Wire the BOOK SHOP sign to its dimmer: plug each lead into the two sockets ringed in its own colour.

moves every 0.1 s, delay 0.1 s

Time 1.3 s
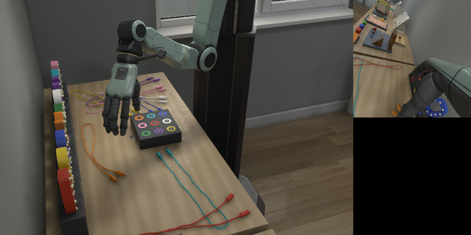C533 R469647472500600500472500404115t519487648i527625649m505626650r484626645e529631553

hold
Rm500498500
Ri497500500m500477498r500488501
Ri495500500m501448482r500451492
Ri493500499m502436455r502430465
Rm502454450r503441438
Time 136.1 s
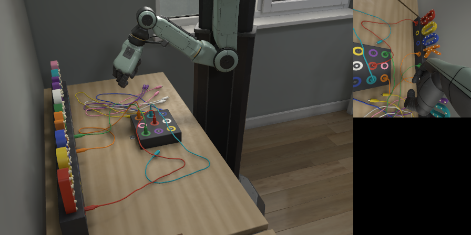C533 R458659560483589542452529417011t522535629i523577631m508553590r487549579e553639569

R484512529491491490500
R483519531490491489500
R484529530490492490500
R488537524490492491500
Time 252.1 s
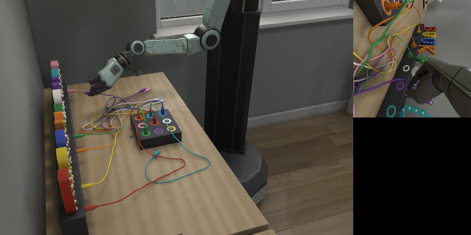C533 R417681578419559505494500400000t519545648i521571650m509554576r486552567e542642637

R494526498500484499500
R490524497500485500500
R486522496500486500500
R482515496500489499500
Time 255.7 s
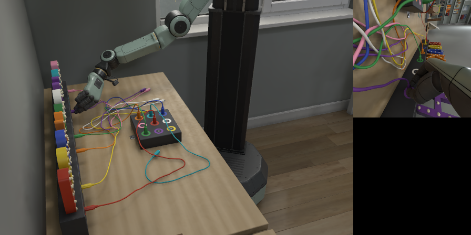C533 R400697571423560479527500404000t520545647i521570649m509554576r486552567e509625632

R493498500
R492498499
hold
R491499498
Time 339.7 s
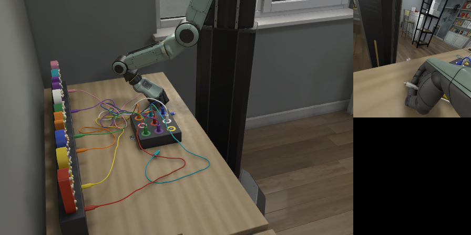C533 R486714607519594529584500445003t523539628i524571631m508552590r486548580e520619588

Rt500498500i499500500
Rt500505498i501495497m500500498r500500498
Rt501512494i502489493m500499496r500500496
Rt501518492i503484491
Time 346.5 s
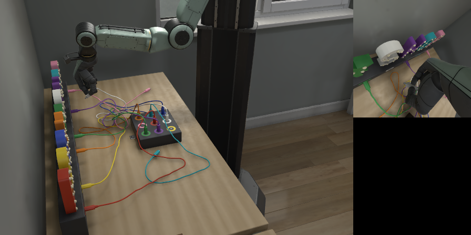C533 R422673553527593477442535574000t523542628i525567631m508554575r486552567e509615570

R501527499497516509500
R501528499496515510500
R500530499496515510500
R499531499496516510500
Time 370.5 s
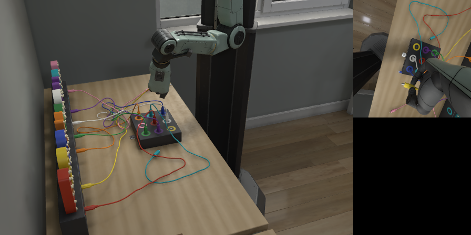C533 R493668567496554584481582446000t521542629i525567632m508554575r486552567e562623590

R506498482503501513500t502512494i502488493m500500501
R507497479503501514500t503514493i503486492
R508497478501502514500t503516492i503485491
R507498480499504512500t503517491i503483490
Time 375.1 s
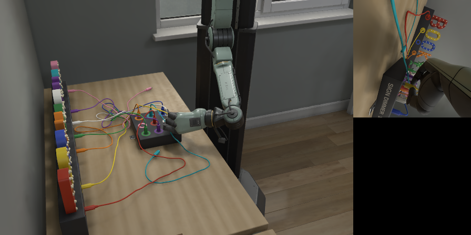C533 R499692536439528574421490439000t520542629i524567631m508555575r486552567e551624583

R500504501t503514493i503485491
R500505501t503516492i503484490
Rt504518491i501482489
Rt505519490i502481488
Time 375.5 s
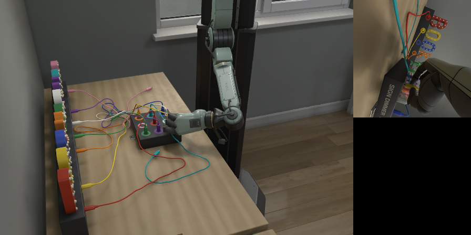C533 R499693536439528574421490439000t518542628i525567631m508554576r486552567e551624581

Ri504480487
Rt506519490
hold
R500503502
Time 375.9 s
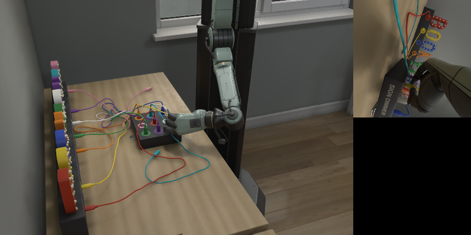C533 R499693536439528574421490439000t518542629i525567632m508554576r486552567e551624581

R500504502
R500506503
R500507504501500500500
R500507504
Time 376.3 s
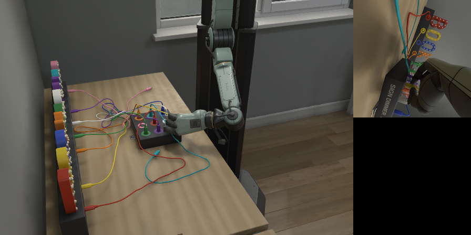C533 R500694536439528574421489439000t518543628i525567632m508554576r486552567e551624581

R500508504
R500507503
R500507503
R500508503
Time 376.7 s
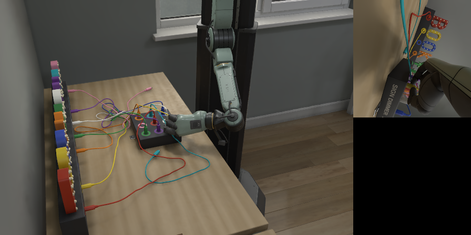C533 R500695537439528574421489439000t518543628i525567632m508554576r486552567e551624580

R500510503
R500510503
R499510503
R499510503
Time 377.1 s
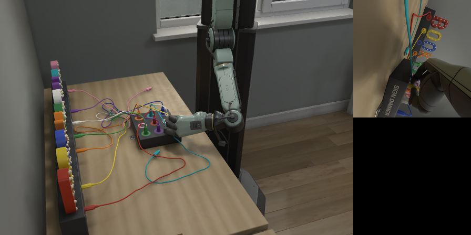C533 R500696537439528574421489439000t516543628i525567632m508554576r486552567e551624579

hold
R499509503
hold
hold
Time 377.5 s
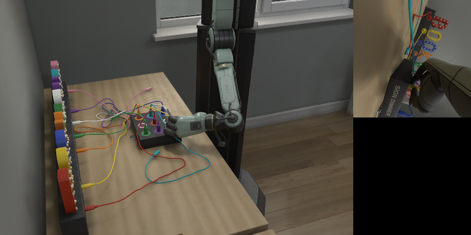C533 R500697536439528574421489439000t515544628i525567632m508554576r486552567e551624579

R499504503i504480487r500500501
R499501503t509512494i503487491m500499503r500499503
R499500503t506501499i500500496m500499507r500497508
R500502503t505493501i497509498m500497510r500499508
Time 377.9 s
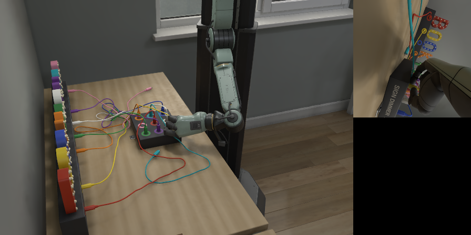C533 R500696537439528574421489439000t517543628i530568632m508553577r486551569e551625580

R501503501t505492502i493510499m500499509r500497508
R501500499t504491502i496509501m500501507r500499506
R503498496t501497501i498504501
R505496493i499500500
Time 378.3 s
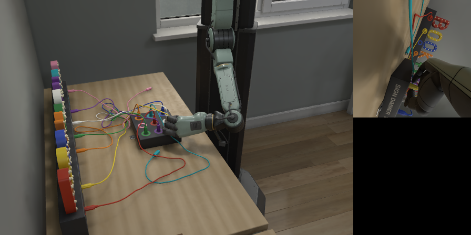C533 R500696537439527574421490439012t523535629i523578631m508552589r486548579e551625580

R508492491t499501500i500498500
R509487489
R509483489
R508483491
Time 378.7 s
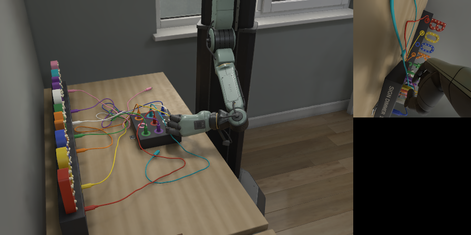C533 R504692532439528574421490439011t522535629i523577631m508553589r486548580e552624578

R506487494
R503492497
hold
R500500499
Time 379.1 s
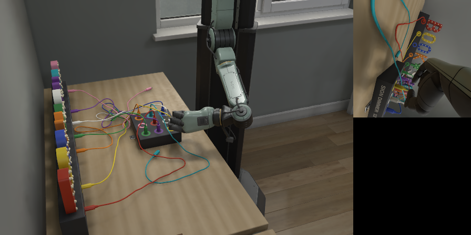C533 R506687530439528574421490439011t522535629i523577631m508553589r486548580e552624579

hold
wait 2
Rt500499501i500502502
Rt501492510i498511512
Rt501478518i496529519
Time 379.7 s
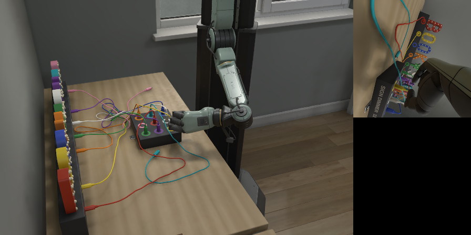C533 R506687530439527574421490439011t522535629i523578631m508553589r486548580e552624579

Rt499463517i497539514
Rt500462508i499532504
Rt497475500i500515499
Rt497489498i500507499
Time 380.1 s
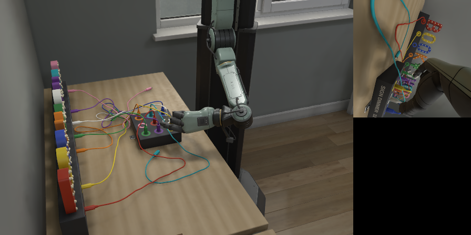C533 R506687530439527574421490439068t522499649i519618650m508553589r486548580e552624579

Rt497496499
hold
hold
hold
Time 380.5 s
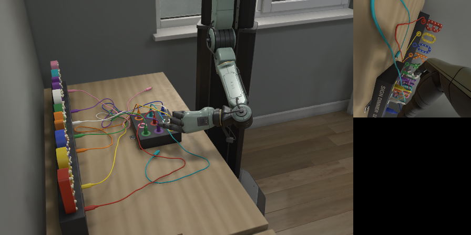C533 R506687530439527574421490439082t519487647i519623649m508553589r486548580e552624579

hold
R500493500t500503501i500496501
R500485501t500507501i500493501
R498477505499503498500t500510501i500491500
R495474510498507496500t500510500i500493499
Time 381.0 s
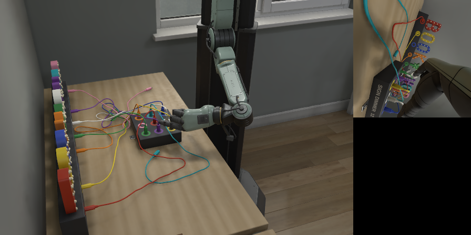C533 R506684530439528574421490439075t519490648i520616651m508553589r486548580e551624581

R490479519497511493500t500510500
R487486527497514491500t500510500i500495499
R487492528498516491500t500511500i500493500
R488497525498517493500t500511500i500491500
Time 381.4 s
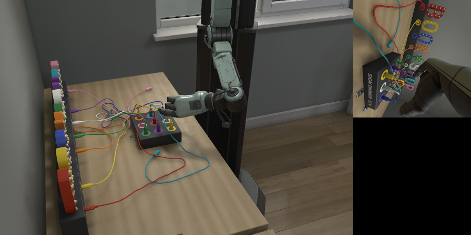C533 R503675538455537581412496453058t519504649i520608650m508553589r486548580e551624589

R489499522498517494500t500511500i500490500
R489499522498517494500t500510500i500489500
R487499524498517494500t500510500i500489500
R486500528499518494500t500509500i500489500
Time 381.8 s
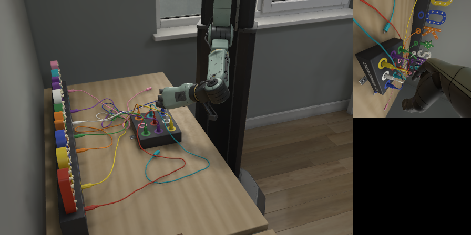C533 R499674549482544588403506477038t519517649i520596650m508553589r486548580e553624590

R485500532500518494500t500509500i500489500
R485500534500517495500t500509500i501489500
R486500533498517498500t500510500i500495500
R487500530497517501500t501503500i501495500
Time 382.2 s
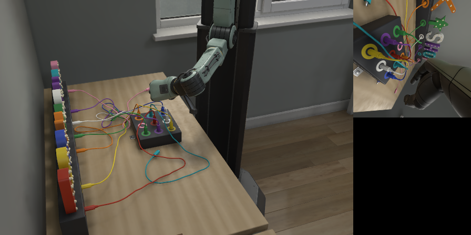C533 R494674563511546588401515504020t519528649i520582650m508553589r486548580e555624589

R487499529496517504500t500504500
R488499528495517506500t500502499i500496499
R489499528495517507500t501511497i501490497m500499497r500500497
R489499529496516508500t500501500i500499500m499500500r501500500
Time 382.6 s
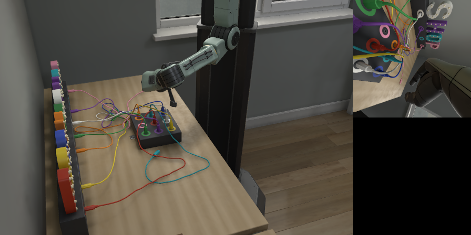C533 R490674576532553579405512530012t519534649i521577650m508553589r486548580e557624588

R489498530496516509500t500503500i500497500m499500500r500500499
R488499532496516509500t500507498i501493498m500500497r500501497
R487499535496515507500t500498501i500503501m500500501r500500501
R486499538495514506500
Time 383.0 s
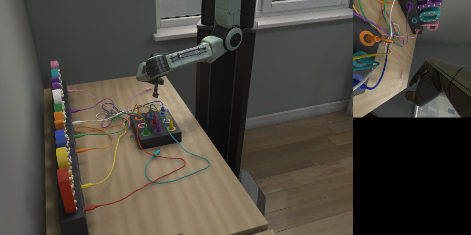C533 R486674589544562565415505552002t520540647i522571649m508553588r487549578e558624587

R486499541495512507500
R486499543495511508500
R486499544495509509500t500499500i499501500
R486501546495507510500
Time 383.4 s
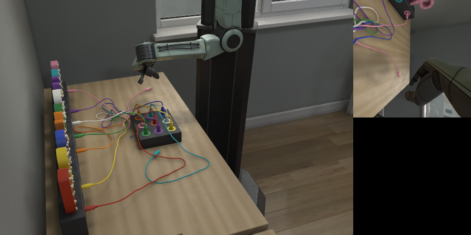C533 R480674606549572549427503568009t520536649i521576650m508553590r487548580e559624584

R486504548496505511500
R485509549498503510500
R485517546499502508500
R488532535500502506500
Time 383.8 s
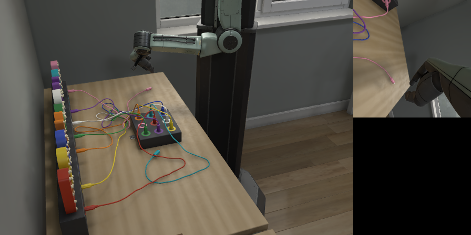C533 R474676626542582539434498575010t519536649i521576650m508553590r487548580e559624581

R492543522501502503500
R495542511501501502500
R497534505
R499524501
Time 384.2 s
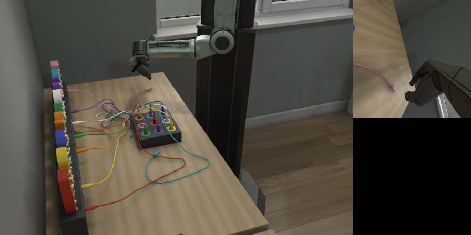C533 R471692638540584537437496577010t519536649i521576650m508553590r487548580e553624581

R500515500
R500507500
R500503500
hold
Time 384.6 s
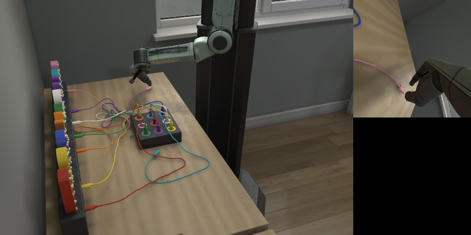C533 R470699638539584538436495577010t519536649i521576650m508553590r487548580e551624582

hold
hold
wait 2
R499505501503501496500
R499510501506501492500
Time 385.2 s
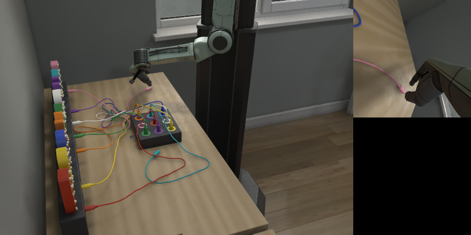C533 R470699638539584538436495577010t519536649i521576650m508553590r487548580e551624582

R497514501509500489500
R497516501510500488500
R497514500509500489500
R498513499508500490500
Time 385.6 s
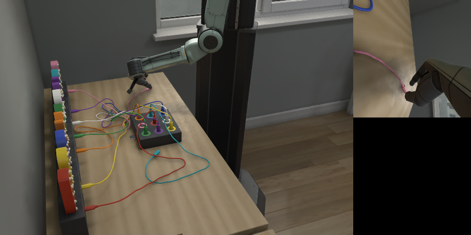C533 R470704639551572547436495577010t519536649i521576650m508553590r487548580e540624583

R499511499507500492500
R499509499505500494500
R500507499
R500505500
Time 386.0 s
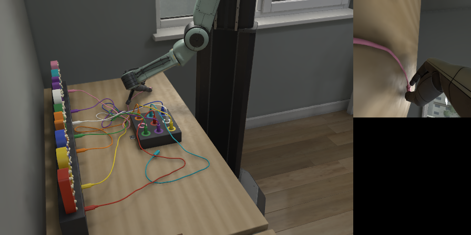C533 R470709639560559554436495576010t519536649i521576650m508553590r487548580e526621583

hold
Rt503500500
hold
Rt504500500
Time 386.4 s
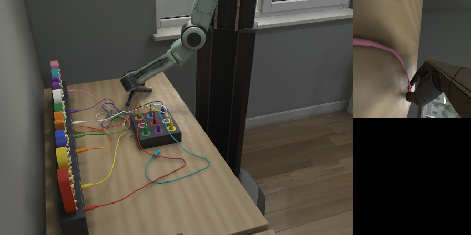C533 R470709639560558555436495576010t517536649i521577650m508553590r487548580e525621583

Rt503502500i500498500
Rt503505500i501495500
Rt502505500
Rt502505500i501493500
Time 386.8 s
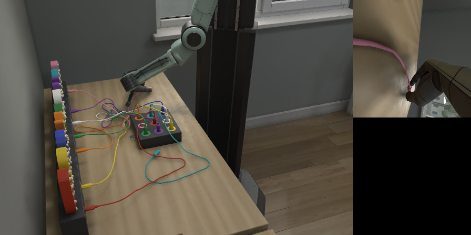C533 R470709639560558555436495576008t518537649i521576651m508553590r487548580e525621583

Rt502505500i501492499
Rt502505500i501491499
Rt501505500i501490499
Rt501505500
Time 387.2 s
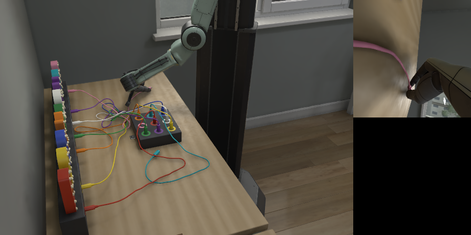C533 R469709639560558555435494576002t518542649i521573652m508553590r487548580e525621583

Rt501502499i501492498
Rt502508497i502487495m500500498r500500498
Rt502513495i503481493m500500496r500500496
Rt503515495i504479492
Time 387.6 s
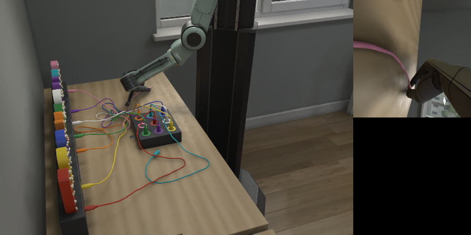C533 R469709639560558555435494576000t519544648i521572652m508553589r487549579e525621583

Rt502513496m500500496r500500496
Rm500500496r500500497
Rm500500496r500500497
R503501499m500500496r500500497
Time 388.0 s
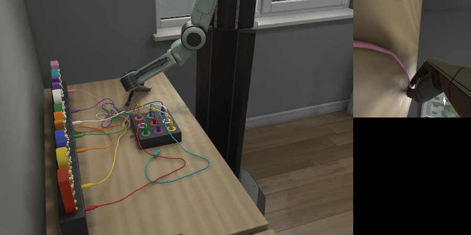C533 R469709639560558555435494576000t519545648i521571651m508553583r487549574e525621583

R503499499
R502496500m500500496r500501497
R501492500t502512496i502484495r500501497
R500488500t501508498i501489497m500500497
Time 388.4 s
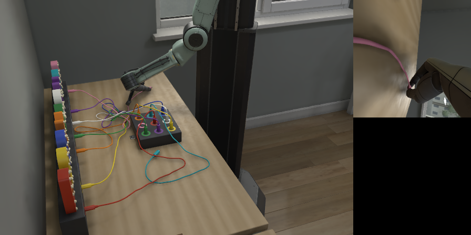C533 R470708639560559554436495576000t519543648i522570651m508553579r487549570e527622583

R500485500t501507498i501491497m500501498r499501498
R500481500499499499500i501491497r499502499
R500477500497497498500
R501472499495495497500t501509497
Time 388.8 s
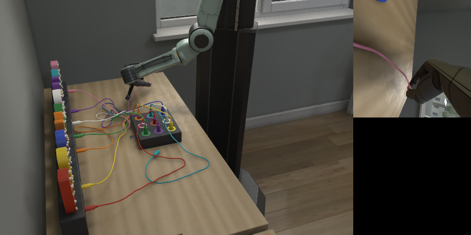C533 R470700639560559554434497575001t519542649i522570651m508554576r486551568e532623583

R501469498493492496500t502512497i502488497
R500467497491490496500t502513496i502487496
R500465496490489495500t502514496i502485495
R500465493490488494500t502516495i503483494
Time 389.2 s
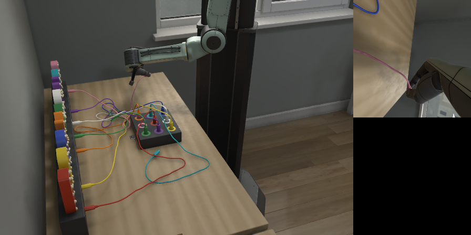C533 R470687638556563554425509566000t519543649i521569651m508554576r486551568e544624582

R500467487489488494500
R500473480488488494500
R499479475488487493500r500500499
R499485472488487493500
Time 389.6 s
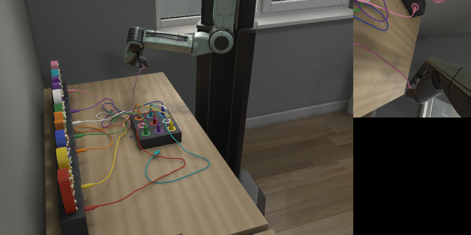C533 R470674631551568553416526547000t519543649i522569651m508554576r486551568e552624582

R499488471488488494500
R499491472487488494500
R499494472487487493500
R499495471487487493500
